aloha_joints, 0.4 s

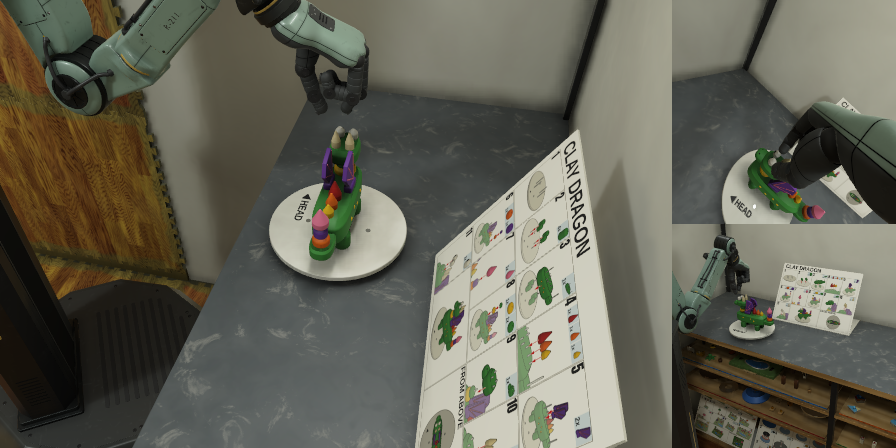R joints 37 11 124 9 -99 -10, 510 -256 215, 0 1 -100, 93 -38 0, 7, tips 19 38 149, 21 75 150, 8 53 89, -13 49 79. Torso joints 704. Base. Camera 251 -992 715, 24 68 -69, 94 -34 -1
[0.640, 0.200, 2.166, 0.161, -1.735, -0.173, 0.06, 0.019, 0.038, 0.149, 0.021, 0.075, 0.150, 0.008, 0.053, 0.089, -0.013, 0.049, 0.079, 0.704, 0.000, 0.000, 0.000]

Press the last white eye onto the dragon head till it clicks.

[0.515, 0.166, 2.210, -0.149, -1.745, 0.170, 0.07, 0.020, 0.038, 0.148, 0.021, 0.075, 0.150, 0.008, 0.053, 0.089, -0.013, 0.048, 0.079, 0.704, 0.000, 0.000, 0.000]
